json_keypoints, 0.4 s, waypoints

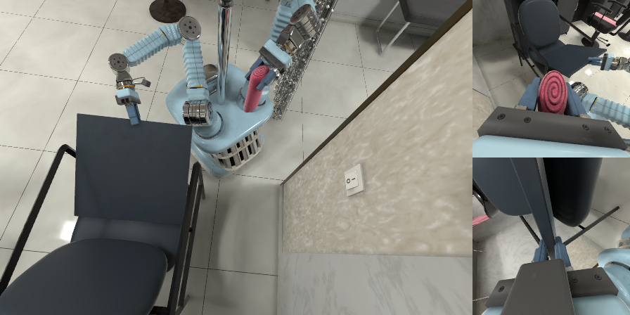R -24 -443 661, 83 -32 -46, -36 34 -87, 18. L 231 -81 898, 3 -81 -58, -100 -4 0, 45. Camera 551 -495 1461, -24 32 -92, 63 77 10
{"right": {"points": [-123.6, -405.2, 716.4, -17.6, -449.8, 677.2, -31.2, -437.0, 644.1]}, "left": {"points": [227.5, 16.4, 967.3, 198.9, -82.7, 897.9, 263.5, -80.2, 897.7]}}

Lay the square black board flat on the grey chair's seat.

{"right": {"points": [-123.2, -408.6, 568.2, -13.2, -455.6, 554.6, -16.2, -452.7, 535.1]}, "left": {"points": [202.0, -128.3, 937.1, 169.6, -225.2, 868.4, 224.9, -227.8, 868.2]}}
